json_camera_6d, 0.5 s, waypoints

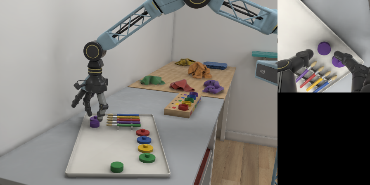R -193 93 1369, -4 97 25, -67 -22 71, 52, tips 0 -39 176, 30 125 157, 0 37 178, -30 125 157. Base. Camera 510, 4 -97 -25
{"arm": {"position": [-0.193, 0.093, 1.369], "rotation": [-0.742, 0.139, -0.656, -0.669, -0.218, 0.711], "gripper": 0.052, "thumb": [0.000, -0.039, 0.176], "index": [0.030, 0.125, 0.157], "middle": [0.000, 0.037, 0.178], "ring": [-0.030, 0.125, 0.157]}, "base": [0.000, 0.000, 0.000]}

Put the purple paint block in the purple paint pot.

{"arm": {"position": [-0.195, 0.121, 1.377], "rotation": [-0.742, 0.139, -0.656, -0.669, -0.218, 0.710], "gripper": 0.037, "thumb": [0.000, -0.031, 0.176], "index": [0.030, 0.125, 0.157], "middle": [0.000, 0.028, 0.178], "ring": [-0.030, 0.125, 0.157]}, "base": [0.000, 0.000, 0.000]}
